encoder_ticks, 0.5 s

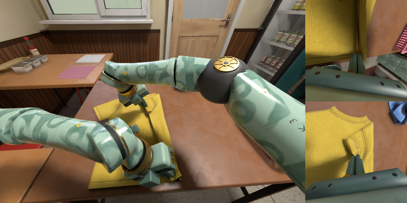R joints 122 -9 -109 59 -132 114 -166, 657 -8 44, 26 -40 -88, 17 -88 45, 3. L joints 104 22 -90 132 92 -70 129, 374 -64 30, -2 -56 -83, -3 -83 56, 2. Torso joints 115. Base. Head -6 40. Camera 264 -8 392, 76 -8 -64, -10 -99 0
3437,1949,806,2718,548,3345,164,3,3237,2303,1025,3550,3094,1248,3521,2,115,0,0,2048,1983,2503

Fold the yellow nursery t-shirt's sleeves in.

3415,1930,779,2717,531,3320,160,0,3190,2334,1030,3564,3041,1284,3490,0,116,0,0,2048,1982,2503
